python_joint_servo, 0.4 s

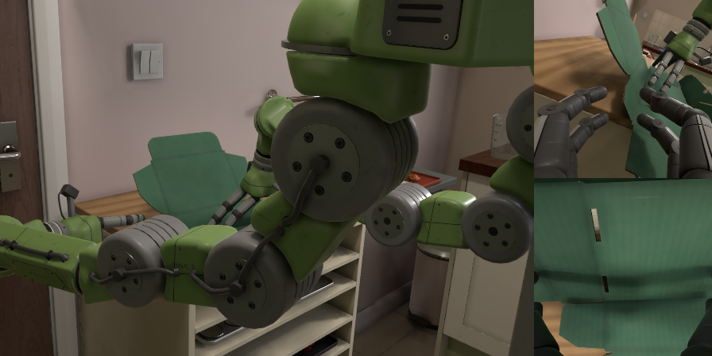R joints -14 16 51 53 50 -137 -28, 619 -75 879, 21 1 -98, -4 100 0, 126, tips 21 -95 130, 18 100 130, -18 102 129, -18 -102 129. L joints 24 29 37 20 120 -119 52, 657 191 915, 28 -94 -17, -90 -33 29, 37, tips 19 26 146, 18 -26 146, -18 -26 147, -18 26 147. Torso joints 618. Base. Camera -284 562 1327, 77 -57 -29, -58 -81 5
right.servo_j([-0.238, 0.276, 0.882, 0.926, 0.867, -2.392, -0.486])
right.gripper.move(0.126)
right.move_thumb(0.021, -0.095, 0.130)
right.move_index(0.018, 0.100, 0.130)
right.move_middle(-0.018, 0.102, 0.129)
right.move_ring(-0.018, -0.102, 0.129)
left.servo_j([0.426, 0.512, 0.637, 0.341, 2.091, -2.080, 0.900])
left.gripper.move(0.037)
left.move_thumb(0.019, 0.026, 0.146)
left.move_index(0.018, -0.026, 0.146)
left.move_middle(-0.018, -0.026, 0.147)
left.move_ring(-0.018, 0.026, 0.147)
torso.move(0.618)
base.move(0.000, 0.000, 0.000)

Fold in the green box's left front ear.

right.servo_j([-0.233, 0.277, 0.809, 0.947, 0.805, -2.299, -0.553])
right.move_thumb(0.018, -0.101, 0.126)
right.move_index(0.018, 0.102, 0.128)
right.move_middle(-0.018, 0.103, 0.128)
left.servo_j([0.401, 0.494, 0.694, 0.287, 2.065, -2.035, 1.125])
left.move_thumb(0.019, 0.026, 0.147)
left.move_middle(-0.018, -0.027, 0.147)
left.move_ring(-0.018, 0.026, 0.146)
base.move(0.000, 0.000, -0.001)
